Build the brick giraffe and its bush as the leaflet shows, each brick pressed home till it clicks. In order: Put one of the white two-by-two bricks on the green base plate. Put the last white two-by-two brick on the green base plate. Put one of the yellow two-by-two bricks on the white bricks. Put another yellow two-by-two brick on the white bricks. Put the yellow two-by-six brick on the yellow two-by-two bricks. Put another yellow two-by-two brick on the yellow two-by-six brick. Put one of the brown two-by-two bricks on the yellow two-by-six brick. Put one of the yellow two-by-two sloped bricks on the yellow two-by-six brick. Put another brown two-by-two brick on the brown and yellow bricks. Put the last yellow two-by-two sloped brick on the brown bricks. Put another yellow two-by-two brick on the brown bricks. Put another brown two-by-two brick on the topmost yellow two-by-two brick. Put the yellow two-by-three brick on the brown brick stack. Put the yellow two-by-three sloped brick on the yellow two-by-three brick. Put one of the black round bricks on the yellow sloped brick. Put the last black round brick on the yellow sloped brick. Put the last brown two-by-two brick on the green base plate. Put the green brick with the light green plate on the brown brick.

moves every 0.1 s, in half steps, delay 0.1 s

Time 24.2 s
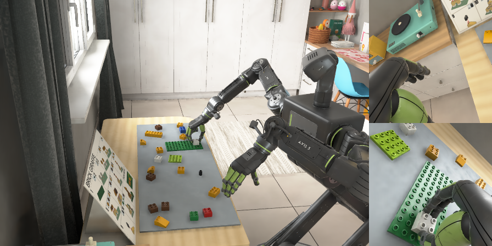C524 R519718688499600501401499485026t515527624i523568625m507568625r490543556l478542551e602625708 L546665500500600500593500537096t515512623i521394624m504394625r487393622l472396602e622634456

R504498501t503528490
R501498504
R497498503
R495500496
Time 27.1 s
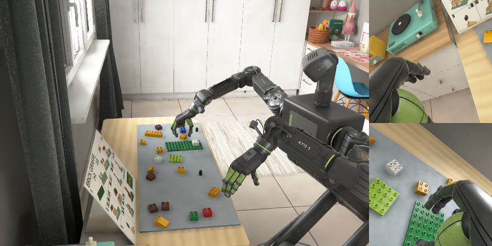C524 R496701669500600500400500503049t515514624i524578625m507579625r490541563l478540557e583641706 L546665500500600500593500537096t515512623i521394624m504394625r487393622l472396602e622634456

R422510427502518501500r500500502l501500501
R425522430501516502500
R431540436499516502500l501500501
R439552444500516500500r500499501l500499501e433554438
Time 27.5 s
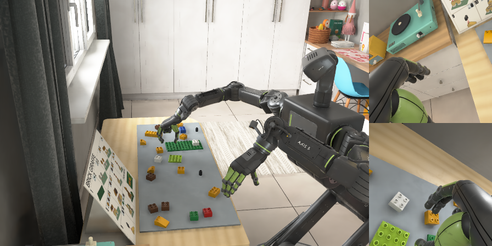C524 R479705653500600500401500516049t515514624i524578625m507579625r490541565l479540559e563659694 L546665500500600500593500537096t515512623i521394624m504394625r487393622l472396602e622634456

R461552461502510501500
R483544480501504502500
R495526494
hold
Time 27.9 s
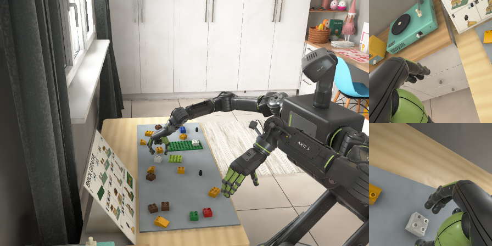C524 R472716646501600500403501523049t515514624i524578625m507579625r490540566l478539560e557665688 L546665500500600500593500537096t515512623i521394624m504394625r487393622l472396602e622634456

R502498501
hold
hold
hold
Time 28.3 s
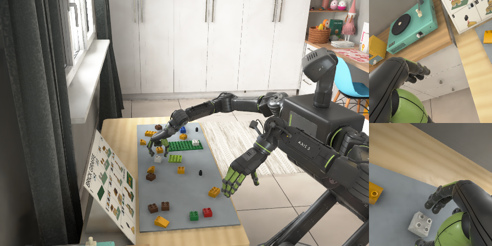C524 R471716646500600500403500523049t515514624i524578625m507579625r490540566l478539560e557665688 L546665500500600500593500537096t515512623i521394624m504394625r487393622l472396602e622634456

hold
R504496501
hold
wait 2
R499512498
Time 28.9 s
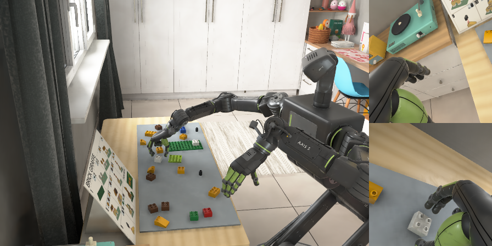C524 R472716647500600500403500523049t515514624i524578625m507579625r490540566l478539560e557664688 L546665500500600500593500537096t515512623i521394624m504394625r487393622l472396602e622634456

R497524497500498500500t500506500i500494500m500494500
R499520498t500512500i500488500m500488500
R500506500t500512500i500488500m500488500
Rt500510500i500495500m500495500
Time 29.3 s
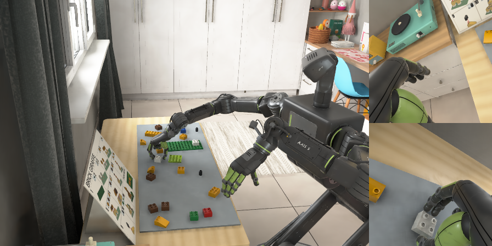C524 R471720646500600500402500522030t515524624i524568625m507569625r490540566l478539560e557666687 L546665500500600500593500537096t515512623i521394624m504394625r487393622l472396602e622634456

R502494499t500498500i500498500m500498500
R502484499t501511497i499493498m499494498r500500499l501501499
R502470501t503525492i498486496m499487495r500500497l501500497
R507456506t504536486i497482494m499483493
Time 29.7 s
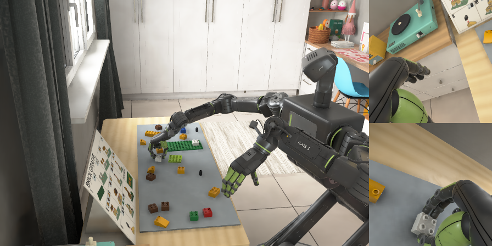C524 R471717646500600500402500522027t515525624i524566625m506567625r490540565l479539559e557665688 L546665500500600500593500537096t515512623i521394624m504394625r487393622l472396602e622634456

R512448510m499484493r500500497l501500497
R508464507t504536486i497481494m499482493r500500497l501500497
R504486501
Rt504534486r500500497l500500498
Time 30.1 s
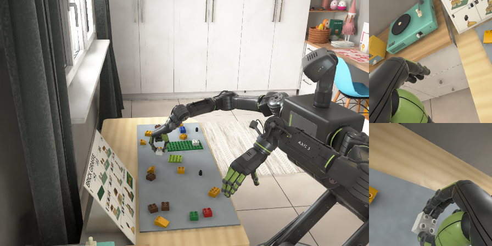C524 R472711648500600500402500522025t515526624i523566625m506566625r490540561l479539555e558663689 L546665500500600500593500537096t515512623i521394624m504394625r487393622l472396602e622634456

Rt504532488i499483494m499484493r500501497l500500498
R504494501t503526491i499486496m500487495l500501498
R512480510500496500500t502523492i499487496m500488495r500501498l500501498
R522462525500490500500t502521494i498489497m500489496r500501498
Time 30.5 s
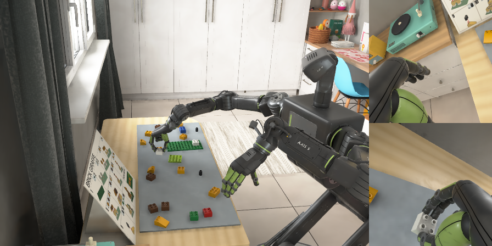C524 R473709649500600500402500521026t515525624i524566625m507566625r490541558l479540553e559662690 L546665500500600500593500537096t515512623i521394624m504394625r487393622l472396602e622634456

R540452547500484500500t502520494m499490496l500501499
R557454567500480500500r500501499
R568466581498478501500t502522494r500501499l500501499
R571482584498478499500t502525492i499487496m500488495l500501499
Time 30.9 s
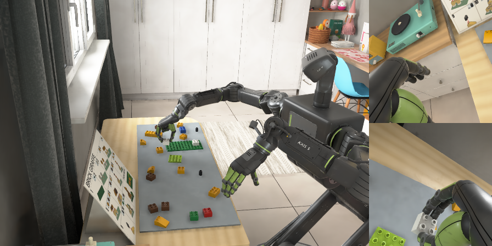C524 R484701662500600500400500507026t515525624i523566625m506566625r490542557l478541551e573650702 L546665500500600500593500537096t515512623i521394624m504394625r487393622l472396602e622634456

R569504583500476500500t502528491i499486496m500487495r499501499
R566522580500476500500r499501499
R560542572498478499500
R551556561498480499500t503528491e539474508
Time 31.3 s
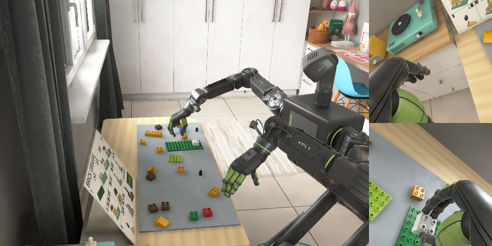C524 R498705679500600500401500489026t514525624i524565625m507566625r490543556l478542551e590634708 L546665500500600500593500537096t515512623i521394624m504394625r487393622l472396602e622634456

R534558541500486500500t503527491e516492503
R517546520t503526492i498487496e500502500
R507528506
Rt503525492i498488496m499488495
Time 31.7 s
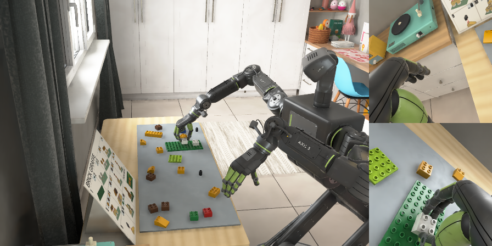C524 R502716685500600499401500483026t514525624i524565625m507566625r490543556l478542551e592634708 L546665500500600500593500537096t515512623i521394624m504394625r487393622l472396602e622635456

R502498499t503524492
Rt503524493i498489497
hold
R502502499500506500500t504525492i498488496
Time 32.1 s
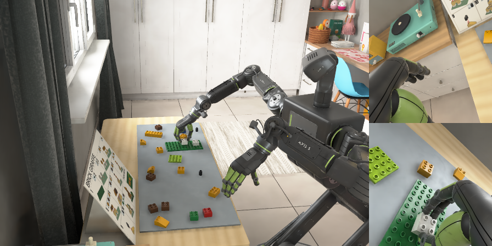C524 R503716686500600499401500483026t514525624i524566625m507566625r490543556l478542551e592634708 L546665500500600500593500537096t515512623i521394624m504394625r487393622l472396602e622634456

R501506498502510501500
R501506498502508501500
R500504500
R504502499t503526491i498487496
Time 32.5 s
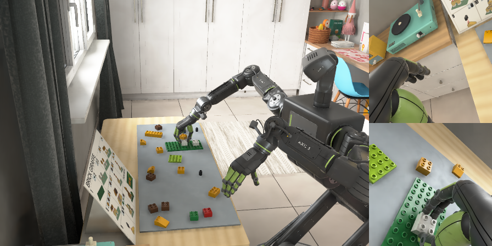C524 R503717686500600500401500488026t515525624i524566625m507566625r490543556l478542551e591634708 L546665500500600500593500537096t515512623i521394624m504394625r487393622l472396602e622634456

hold
R502498501
R499498504
R496500499t503527491m499487495
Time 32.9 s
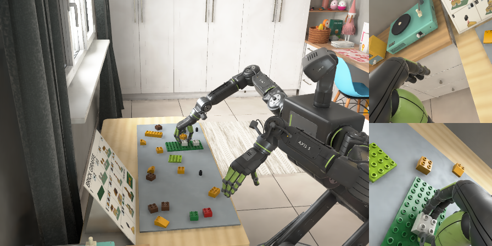C524 R503718686500600500401500488026t515525624i524566625m507566625r490543556l478542551e591634708 L546665500500600500593500537096t515512623i521394624m504394625r487393622l472396602e622634456

R497500495t503528491i498486496
R502500492
R506500493
R505500497t503527491
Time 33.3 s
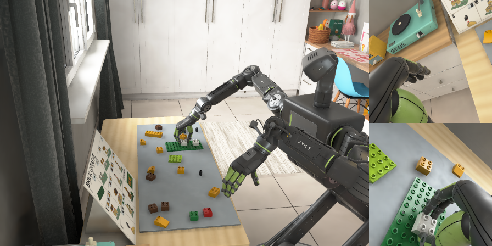C524 R503718685500600500401500488026t514525624i524566625m506566625r490543556l478542551e591634708 L546665500500600500593500537096t515512623i521394624m504394625r487393622l472396602e622634456

R501502502
R499512502t504525492i498487496m500488495
R502520501
R502520501
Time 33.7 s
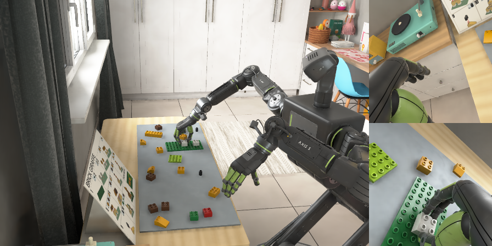C524 R503719685500600500401500488026t514525624i524565625m507566625r490543556l478542551e590635708 L546665500500600500593500537096t515512623i521394624m504394625r487393622l472396602e622634456

hold
Rt503527491
Rt504529490m499487495
R502512501t503523494i498490497m499490497
R502504501t501508498i499497499m500497499
R502496499t500499500i500501500m500501500
R502492499t500496500i500503500m500503500
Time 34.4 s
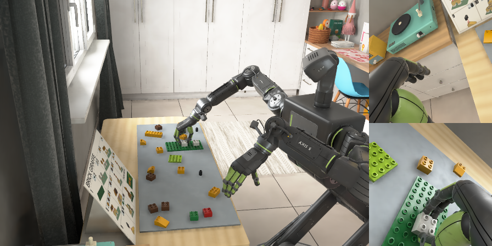C524 R503719685500600500401500488027t514524624i524566625m507567625r490543556l478542551e591634708 L546665500500600500593500537096t515512623i521394624m504394625r487393622l472396602e622635456

R501488498t500499500i501500500m500500499
R501478498t500498500i500502500m500502500
R502466494t500492500i500510500m500509500r500499502l500499501
R501450475500502500500t501492500i500511500m500510500r500498506l501497503
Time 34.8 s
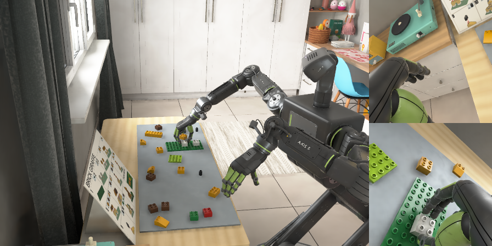C524 R503716685500600500401500488032t514522624i524568625m507569625r490543556l478542551e592633708 L546665500500600500593500537096t515512623i521394624m504394625r487393622l472396602e622634456

R498442449500504500500t501494500m499508500r500499504l501498505
R496444422500506500500i500503500r500499503
R497454403500506500500r500499505l500500502
R496466393500506500500l500501503
